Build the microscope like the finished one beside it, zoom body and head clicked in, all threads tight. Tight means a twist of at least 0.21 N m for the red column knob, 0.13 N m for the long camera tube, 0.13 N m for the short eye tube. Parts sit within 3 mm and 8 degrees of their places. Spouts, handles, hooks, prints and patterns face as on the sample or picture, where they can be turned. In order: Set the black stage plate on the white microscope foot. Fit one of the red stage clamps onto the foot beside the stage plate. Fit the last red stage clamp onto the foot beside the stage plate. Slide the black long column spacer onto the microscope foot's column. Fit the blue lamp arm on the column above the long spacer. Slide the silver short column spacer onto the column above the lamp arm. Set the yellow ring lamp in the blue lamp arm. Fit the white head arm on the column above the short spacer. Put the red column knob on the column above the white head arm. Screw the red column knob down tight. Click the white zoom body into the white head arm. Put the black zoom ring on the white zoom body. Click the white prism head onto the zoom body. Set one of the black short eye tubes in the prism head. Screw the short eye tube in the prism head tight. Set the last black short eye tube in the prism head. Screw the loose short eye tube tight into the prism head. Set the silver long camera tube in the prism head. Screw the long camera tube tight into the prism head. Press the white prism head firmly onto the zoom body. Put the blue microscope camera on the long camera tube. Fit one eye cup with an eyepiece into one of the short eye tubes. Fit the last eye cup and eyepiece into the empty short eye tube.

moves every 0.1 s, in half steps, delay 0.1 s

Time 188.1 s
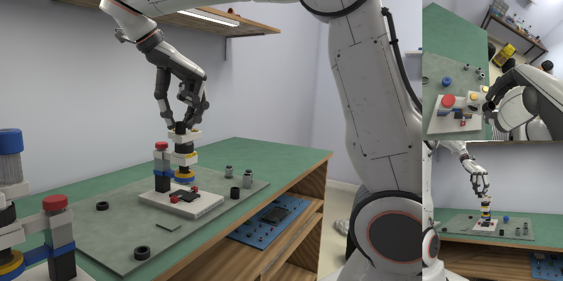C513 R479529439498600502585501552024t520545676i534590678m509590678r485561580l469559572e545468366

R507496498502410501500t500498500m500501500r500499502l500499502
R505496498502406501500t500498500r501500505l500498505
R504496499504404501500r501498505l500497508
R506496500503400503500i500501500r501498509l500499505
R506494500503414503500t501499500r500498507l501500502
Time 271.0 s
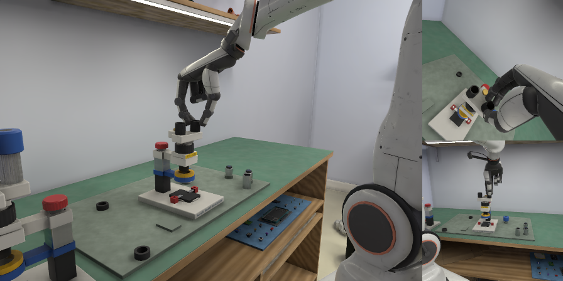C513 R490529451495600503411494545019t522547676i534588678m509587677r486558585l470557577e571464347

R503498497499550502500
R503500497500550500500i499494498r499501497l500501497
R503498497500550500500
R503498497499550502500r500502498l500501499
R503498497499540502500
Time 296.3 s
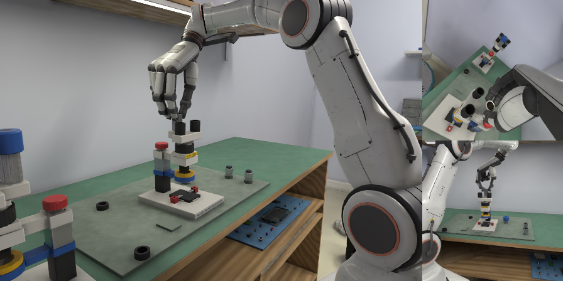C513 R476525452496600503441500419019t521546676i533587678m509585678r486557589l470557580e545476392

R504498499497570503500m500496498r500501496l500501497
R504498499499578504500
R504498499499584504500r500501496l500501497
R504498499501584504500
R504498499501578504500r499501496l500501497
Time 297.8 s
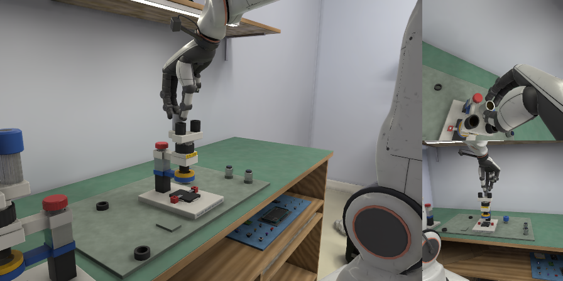C513 R478524452496600502442496581019t522546676i534587678m509585677r486560580l469559572e572464349

R503500499500554500500
R503500499498556499500
R503498499498564499500
R503498499498578499500
R501500498496586499500
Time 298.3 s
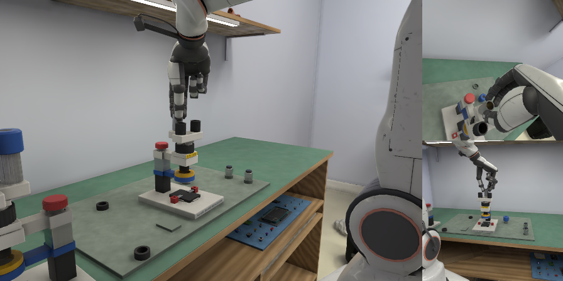C513 R478524451495600503496497600019t522546676i534587679m509585677r486560580l469559572e570464352

R501500498496590501500t499508498i499494498m500497499r499501499
R503500499496588501500
R503500499494586500500
R501500498492584499500
R501500498494566498500t500505499i499497499m500499500
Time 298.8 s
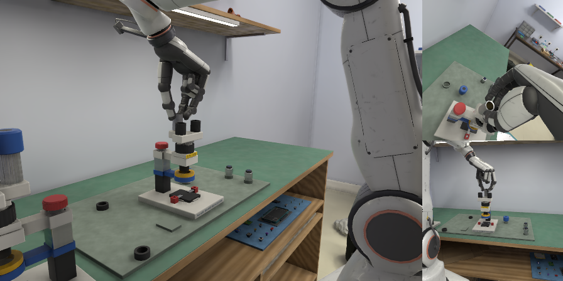C513 R477524451494600504572501569019t521545676i534587678m509585677r485561579l469559572e550467364

R502500501496534499500t500501500i500499500m500499500
R504500499t501499500i500501500m500501500
Rt501499500i500502500m500502500
R504500499499482497500t500498500i500503500m500503500
R504500501501452498500t500498500i500503500m500503500
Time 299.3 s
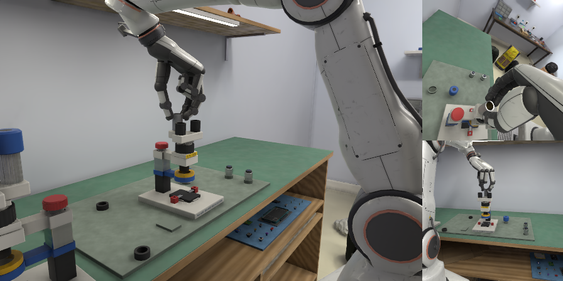C513 R477524451496600503585502552023t522543677i534588678m509586678r485561579l469559572e540470371

R504498499503428499500t500497500i500503500m500503500
R504496499503416499500t500497500
R504496499504410501500t500499500i500502500m500503500r500499502l500499502
R504496499504408501500i500501500r501498506l500498505
R503496499506408502500t500501500m500502500r501498505l501496506
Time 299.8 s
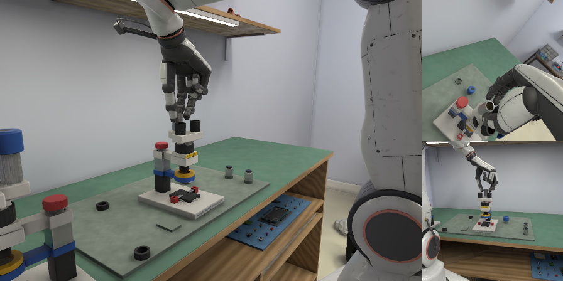C513 R478525451497600501530499595030t521540677i534592678m509591678r485560581l468559573e557465360

R502496501506412502500r500498509l501498507
R502494501505426504500l501500505
R502496501505438504500r500499506l501501504
R502496501503442503500r500500503
R502496501503444503500r500500503l501500502
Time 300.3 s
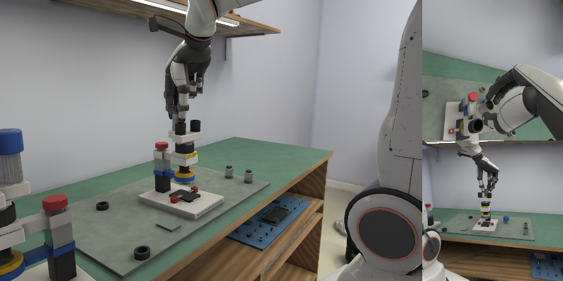C513 R478525451498600502458497591030t521541677i534593678m509592678r486557592l469557582e571464350

R501496503503446503500l500499502
R501496503504448501500
R501496503502448501500
R501496503501446503500l501500500
R499498502501444503500
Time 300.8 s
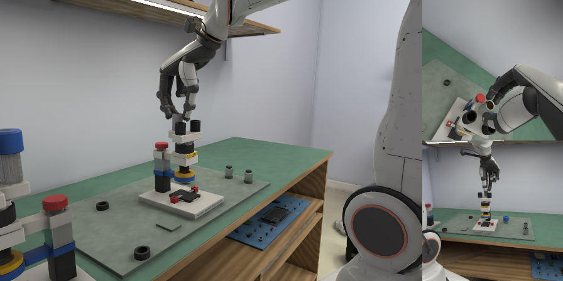C513 R478524452497600503419496558030t521541677i534593678m509592678r486557594l469556584e570464350

R499498502502442501500
R499498502502440501500
R500498500502436501500
R500498500500430500500
R499498502501424498500
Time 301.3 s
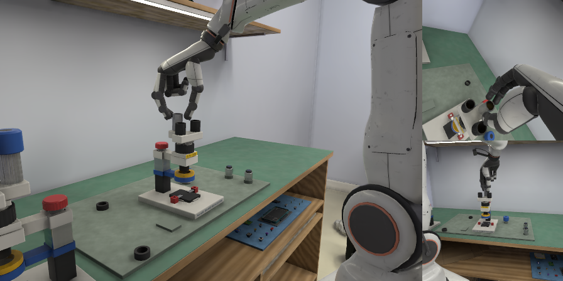C513 R477524452496600504400496503030t521541677i534593678m509592678r486557594l470556584e564464361

R499500502501420498500
R500500500501416498500t500503500i500496500m500498500
R500500500501422498500t500505500i500494500m500495500
R498498499499426497500t500505500i500494500
R498498499499436496500t500501500i500499500m500499500
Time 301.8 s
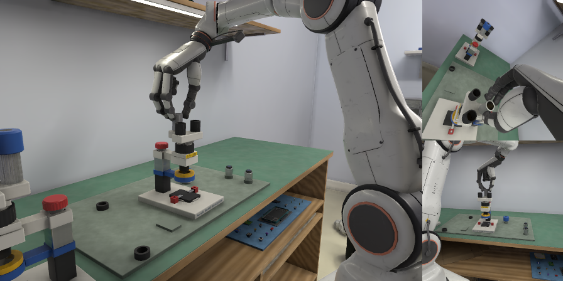C513 R477524452495600504426499433023t522544677i534589679m509589678r486557594l470556584e552471383

R498500499499464496500t500503499i499498499r500500499
R501500498497494497500t500507498i499496498m500499499r500500496l500500497
R503498499496532499500t500509497i499495498m500497498l501500496
R503498499497560501500r500500496
R503498499497572503500t502508498i499494498m500497499r500500496l501501496
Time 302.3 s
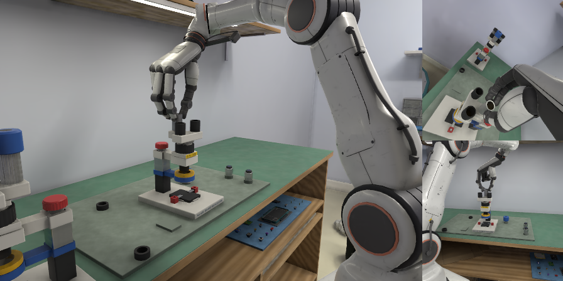C513 R477525452497600503430500429020t520546676i534588678m509587677r486557590l470556581e547475390

R503496499499578504500r500500496
R504496499501582504500i499494499r500501496l501501497
R505496498501584504500r500501496l500501497
R504496499501578504500
R504496499501574504500r499501496l500501497
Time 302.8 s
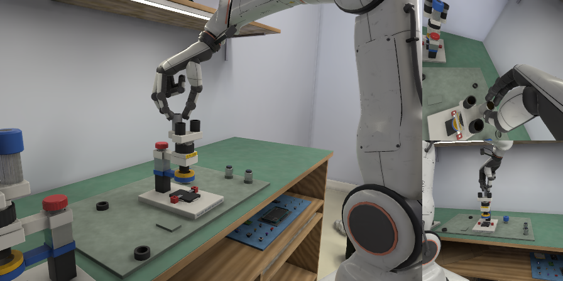C513 R477525452497600501400497496019t521546676i534588678m509586677r486558584l470558576e560466369

R503496499501568504500
R503498499501560503500t502508498i499493498r499501497l500501497
R503498499502556501500
R503498497502556501500r500502499l500501499
R503498497502554501500
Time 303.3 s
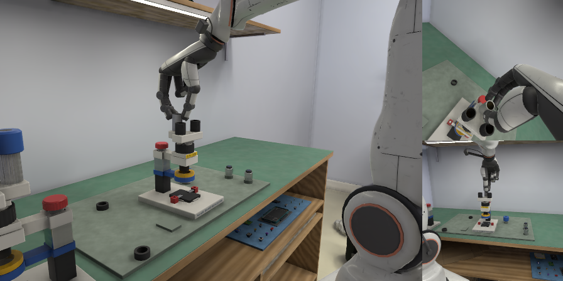C513 R477525452496600501415496553019t521546676i534588678m509586677r486559580l469559572e568464353

R503498499502552501500
R503498499500552500500r499502499
R503498499500552500500
R501498498498554499500
R501498498498556499500
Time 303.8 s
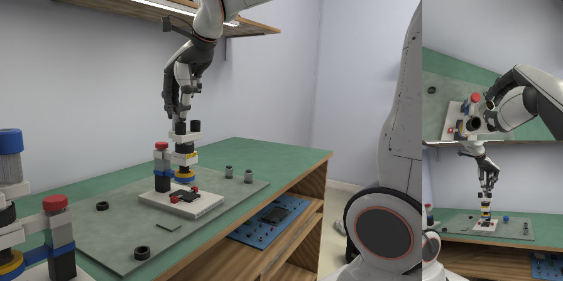C513 R478524451496600502453496588019t521546676i534588678m509586677r485561580l469560572e572464348

R503498499498558499500
R503498499497568501500
R503500499497580501500
R501498498496588499500
R501498498494590498500
